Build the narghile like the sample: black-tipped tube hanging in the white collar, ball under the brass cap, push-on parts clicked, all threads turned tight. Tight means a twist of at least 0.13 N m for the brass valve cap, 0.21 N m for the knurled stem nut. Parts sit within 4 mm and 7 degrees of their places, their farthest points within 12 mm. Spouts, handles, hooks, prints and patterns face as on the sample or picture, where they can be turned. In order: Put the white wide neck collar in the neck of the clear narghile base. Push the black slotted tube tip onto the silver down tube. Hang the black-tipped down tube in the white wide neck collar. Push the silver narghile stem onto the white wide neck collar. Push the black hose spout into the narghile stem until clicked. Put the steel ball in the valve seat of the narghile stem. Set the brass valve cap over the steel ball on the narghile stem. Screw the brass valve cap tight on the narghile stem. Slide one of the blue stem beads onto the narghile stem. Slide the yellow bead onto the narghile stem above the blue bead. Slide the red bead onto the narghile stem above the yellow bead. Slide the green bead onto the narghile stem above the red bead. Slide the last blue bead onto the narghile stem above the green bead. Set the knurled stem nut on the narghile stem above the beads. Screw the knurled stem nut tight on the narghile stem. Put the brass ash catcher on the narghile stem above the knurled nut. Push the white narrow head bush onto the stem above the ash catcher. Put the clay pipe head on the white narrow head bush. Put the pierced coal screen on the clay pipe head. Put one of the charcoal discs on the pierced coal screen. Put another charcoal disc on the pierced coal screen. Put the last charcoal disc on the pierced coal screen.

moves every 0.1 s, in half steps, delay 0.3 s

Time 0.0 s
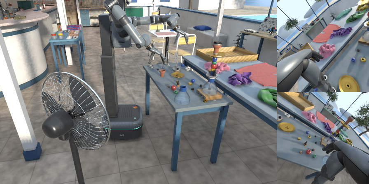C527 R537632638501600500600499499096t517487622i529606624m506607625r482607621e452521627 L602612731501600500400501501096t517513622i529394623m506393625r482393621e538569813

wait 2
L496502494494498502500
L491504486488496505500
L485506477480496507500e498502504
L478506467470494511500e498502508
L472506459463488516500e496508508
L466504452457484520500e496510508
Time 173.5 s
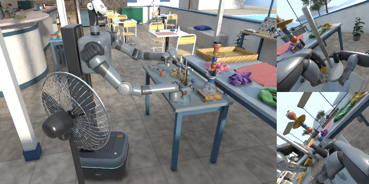C527 R587665592501509600599511498080t517494624i528598624m506583624r484587621e475641533 L585655602498597474400500508024t517475624i525435625m506434624r487459562e493626674

Rt500523503i499477501 L500502498502446500500t500495499i500501500m500500499
L502502498500488500500t502487497i500505499m500503498r500500498
Rt500521503 L504502500500536502500t502481495i499508498m500507497r500500497
L504502502500572502500e491496566
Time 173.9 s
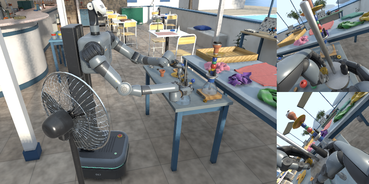C527 R587665592501509600599511498080t516494624i528598624m506583624r484587621e475641533 L585655602516596479420500440024t516475624i525434624m506436625r487459566e494630660

L504502502500594500500t502482495i499507498m500508497r500500497
Rt500520503i499478502 L506500502500602500500r500500497
L506500502500600500500
L506500500498588498500t501486497i500505499m500506498
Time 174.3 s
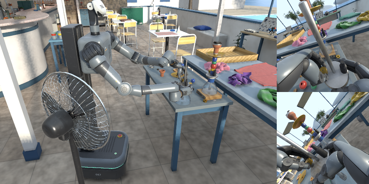C527 R587665592501509600599511498080t516494624i528598624m506583624r484587621e475641533 L585655601513597477414499450020t517472623i525436624m506436624r487459564e493630664

L506500500498554498500t500495499i500502499m500502499r500500501
Rt500522503i499477501 L504500500498514500500t500501500i500499500m500499500
L502500502500466500500t500501500i500499500m500498500
L500502500500428500500t500501500i500498500m500498500
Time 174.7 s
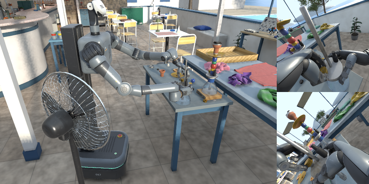C527 R587665592501509600599511498080t516494624i528598624m506583624r484587621e475641533 L585655601493597476404499527019t517472623i525436624m506436624r487459561e494624675

L498502498500408500500t500502500i500497500m500497500e492528464
L500502498500400502500t500498500i500499501m500502501r500500505
L500502496500402500500i500499501m500504501
L500504496502412500500t500498500i500499500
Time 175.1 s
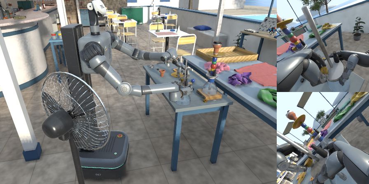C527 R587665592501509600599511498080t516494624i528598624m506583624r484587621e475641533 L585655602498597474400500507024t517475624i525435624m506434624r487459562e493627674

L500502498502448500500t501495499i500503499m500501499r500500501
L502502498502488500500t501488497i500506498m500503497r500500498
L504502500502534502500t502481495i499509498m500507496r500500497e498496534
Rt500520503i499478501 L504502502500572502500t501485497i500506499m500506498
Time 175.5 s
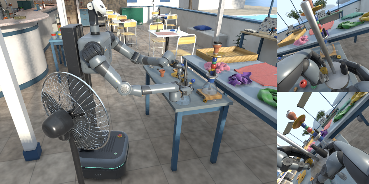C527 R587665592501509600599511498080t516494624i528598624m506583624r484587621e475641533 L585655602516596478420500440024t516475624i525433625m506436625r487459567e494630659

L504502502500594500500t501485496i500505499m500507498r500500497
L506502502500602500500t501483495i500506498m500508497r500500497
L506502502500600500500t502481494i499507497m500509496e507464556
L506500502498588498500t501486496i500506498m500507497
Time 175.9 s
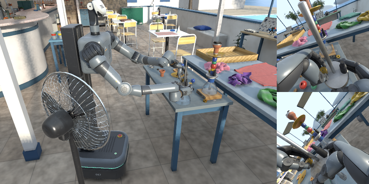C527 R587665592501509600599511498080t516494624i528598624m506583624r484587621e475641533 L585655601511597477410500457019t517472623i525437624m506436624r487459564e493630664

L506500502498554498500t500495499i500502500m500502499r500500501
Lt499501500i500499500m500499500
Lt499501500i500499500m500498500
Lt500502500i500498500m500498500
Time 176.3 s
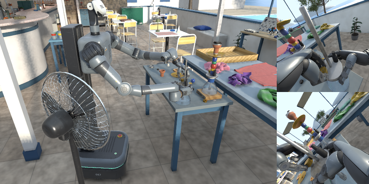C527 R587665592501509600599511498080t516494624i528598624m506583624r484587621e475641533 L585655601493597476404500527019t517472623i525437624m506436624r487459561e494623676

Lt500502500i500497500m500497500
Lt500503499i500496500m500496500
Lt500503500
Rt501519503i499479502 Lt500502500r500500501
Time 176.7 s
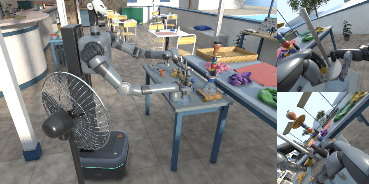C527 R587665592501509600599511498080t516494624i528598624m506583624r484587621e475641533 L585655601492597476406500534023t517475624i525435624m506434624r487459563e495622676

L502502500500494502500i500498500m500498500r500500502
L500502500500464502500r500500503
Rt500520503 L498502500500430502500
Rt500522503i498478501 L498502498500410500500i500499501r500500502
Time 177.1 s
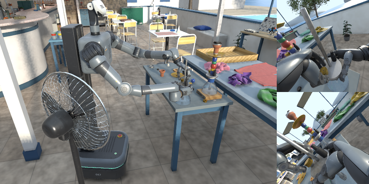C527 R587665592501509600599511498080t516494624i528598624m506583624r484587621e475641533 L585655601492597476406500534030t517478623i526431624m506430624r487459563e495622676

L500502496500402500500t500497500i500501501m500502501
L498504496502402500500t500495500i499507500m500508500
L500502498502414500500t500495500i499506500m500510500
L500500498502448500500t500495500i499506500m500505500
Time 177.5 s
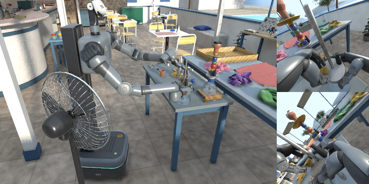C527 R587665592501509600599511498080t516494624i528598624m506583624r484587621e475641533 L585655602502597474400499490032t517478624i526430624m506429624r487459566e493627672

L502500500502488500500t500499500i500500499m500499500e506494492
L502502500500534500500t501493498i500503499m500503498r500500499
Rt500520503 L504502502500570500500t501486496i500505498m500507497r500500497
L504502502500592500500t501482495i499508498m500509496
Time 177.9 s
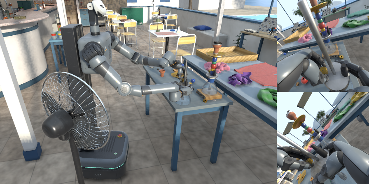C527 R587665592501509600599511498080t516494624i528598624m506583624r484587621e475641533 L585655601516596479423499436022t517474624i525435625m506436625r487459566e494630658

L506500502500600500500t501482495r500500497e497474568
L506500502500598500500t501482495i499509498m500510497r500500497
L506498502498586498500t501486497i500506499m500507498r500500498
L506498502498552498500t500495499i500502499m500502499r500500501
